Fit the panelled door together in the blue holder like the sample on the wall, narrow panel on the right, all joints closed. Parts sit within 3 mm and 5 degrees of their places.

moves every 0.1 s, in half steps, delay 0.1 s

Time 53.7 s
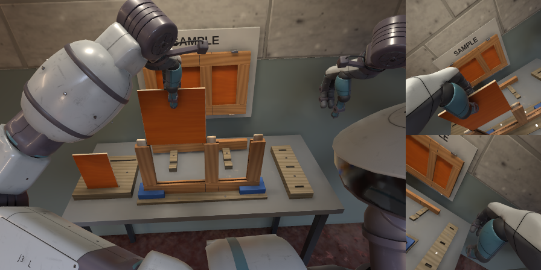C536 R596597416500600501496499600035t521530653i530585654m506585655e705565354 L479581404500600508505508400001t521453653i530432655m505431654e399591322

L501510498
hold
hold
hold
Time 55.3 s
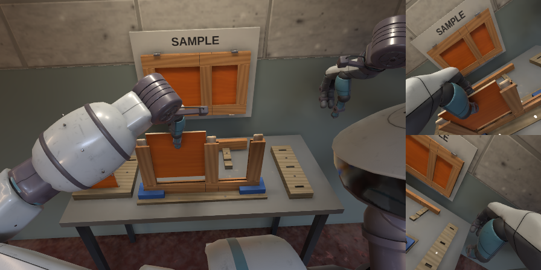C536 R596597416500600501496499600035t521530653i530585654m506585655e706565354 L479618404500600508505508400001t521453653i530432655m505431654e394602306

L500540500e494502482
L500526500
hold
hold
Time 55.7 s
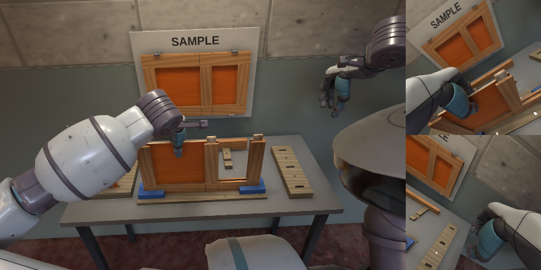C536 R596597416500600501496499600035t521530653i530585654m506585655e705565354 L479625404500600508505508400001t521453653i530432655m505431654e393603303

L500502500
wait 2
Lt500493498i500505498m500502499
Lt500499500i500501500m500501500
Lt500501500i500499500m500499500
Li500499500
L500504500t500501500i500499500m500499500
Li500499500m500498500
Lt500505500i500495500m500495500
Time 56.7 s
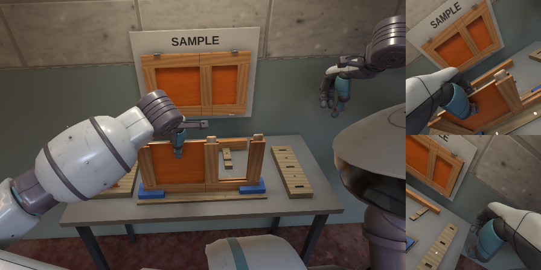C536 R596597416500600501496499600035t521530653i530585654m506585655e705565354 L479626404500600508505508400005t521455654i530430655m505430654e393603303

Li500494500m500495500
hold
Li500498500
Lt501500500
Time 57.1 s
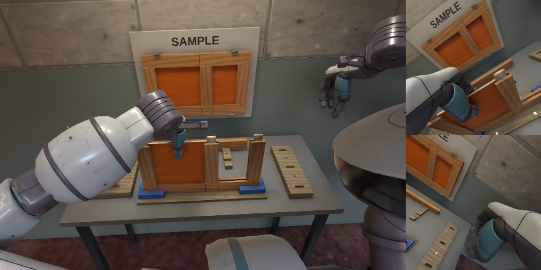C536 R596597416500600501496499600035t521530653i530585654m506585655e705565354 L479626404500600508505508400014t521459654i530425655m505425654e393603303

hold
L500492500t500502500i500498500m501498500
L500478500t500505500i500495500m501495500
L500454500m500495500
